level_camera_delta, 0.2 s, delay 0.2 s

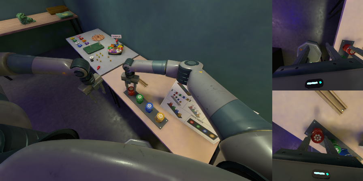R -43 643 463, 0 100 0, 95 0 -31, 56. L -255 546 329, 1 100 0, 53 -1 85, 74. Base. Head 10 55. Camera 1519, 0 82 57, 100 0 0

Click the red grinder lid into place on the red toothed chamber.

R500497501500500500488 L500500500500500500500 B500500500
